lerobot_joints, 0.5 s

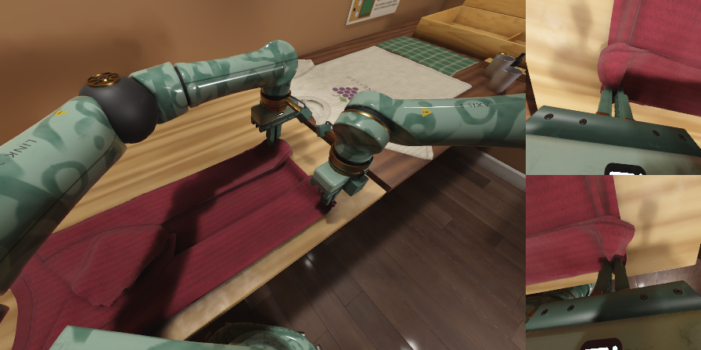R joints 110 34 -104 117 -118 93 15, 446 -119 41, 0 0 -100, 63 -78 0, 7. L joints 100 4 -91 56 120 -105 -56, 619 20 42, 1 0 -100, -62 78 -1, 6. Torso joints 211. Base. Head 6 53. Camera 198 7 436, 60 6 -80, 10 -99 0
{"right_j1.pos": 109.9, "right_j2.pos": 34.4, "right_j3.pos": -104.1, "right_j4.pos": 117.2, "right_j5.pos": -118.4, "right_j6.pos": 93.3, "right_j7.pos": 15.3, "right_grip.pos": 6, "left_j1.pos": 100.2, "left_j2.pos": 3.6, "left_j3.pos": -90.6, "left_j4.pos": 56.1, "left_j5.pos": 120.0, "left_j6.pos": -105.0, "left_j7.pos": -55.6, "left_grip.pos": 6, "t1.pos": 211.1, "forward.pos": 0.0, "left.pos": 0.0, "turn_left.pos": 0.0, "pan.pos": 5.8, "tilt.pos": 52.8}

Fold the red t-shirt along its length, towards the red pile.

{"right_j1.pos": 116.6, "right_j2.pos": 30.4, "right_j3.pos": -101.2, "right_j4.pos": 119.6, "right_j5.pos": -113.5, "right_j6.pos": 98.2, "right_j7.pos": 18.6, "right_grip.pos": 6, "left_j1.pos": 105.4, "left_j2.pos": 11.5, "left_j3.pos": -89.5, "left_j4.pos": 69.2, "left_j5.pos": 125.5, "left_j6.pos": -108.8, "left_j7.pos": -48.7, "left_grip.pos": 6, "t1.pos": 212.3, "forward.pos": 0.0, "left.pos": 0.0, "turn_left.pos": 0.0, "pan.pos": 5.8, "tilt.pos": 52.8}
